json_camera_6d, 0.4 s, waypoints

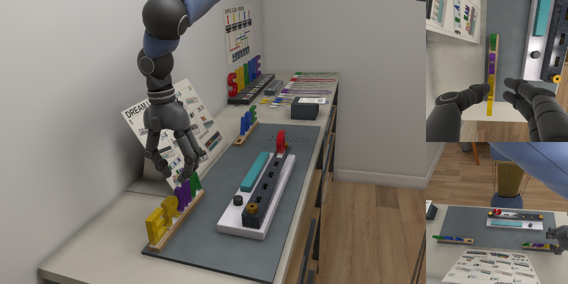R -91 71 812, 12 92 39, 92 5 -39, 25, tips 0 -25 176, 15 23 178, -15 23 178. Base. Camera 1392, -9 -92 -39
{"arm": {"position": [-0.091, 0.071, 0.812], "rotation": [0.373, -0.400, 0.837, 0.921, 0.047, -0.388], "gripper": 0.025, "thumb": [0.000, -0.025, 0.176], "index": [0.015, 0.023, 0.178], "middle": [-0.015, 0.023, 0.178]}, "base": [0.000, 0.000, 0.000]}

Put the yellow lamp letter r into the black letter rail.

{"arm": {"position": [-0.115, 0.112, 0.807], "rotation": [0.374, -0.394, 0.839, 0.922, 0.060, -0.383], "gripper": 0.026, "thumb": [0.000, -0.024, 0.176], "index": [0.015, 0.023, 0.178], "middle": [-0.015, 0.023, 0.178]}, "base": [0.000, 0.000, 0.000]}
